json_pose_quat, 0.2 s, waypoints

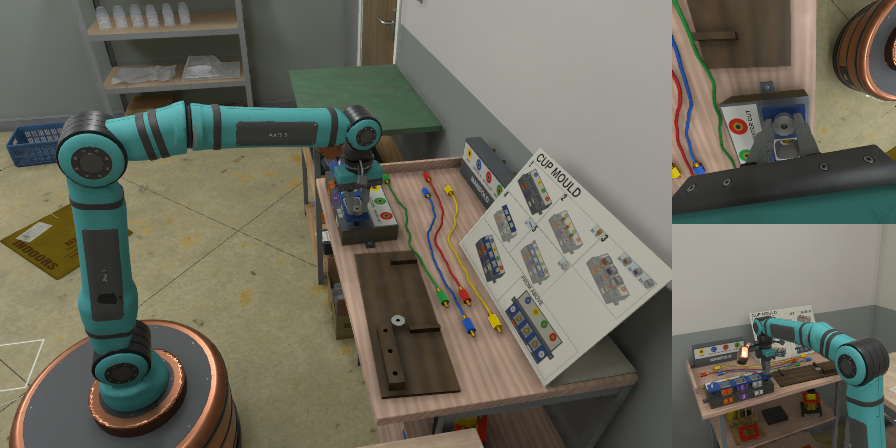R 656 261 963, 0 0 -100, -92 -39 0, 27. Camera 706 -725 1671, -8 79 -61, 99 10 0
{"arm": {"position": [0.656, 0.261, 0.963], "rotation": [0.002, -0.833, 0.553, 0.000], "gripper": 0.027}}

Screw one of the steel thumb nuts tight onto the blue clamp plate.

{"arm": {"rotation": [0.000, -0.608, 0.794, 0.001], "gripper": 0.000}}
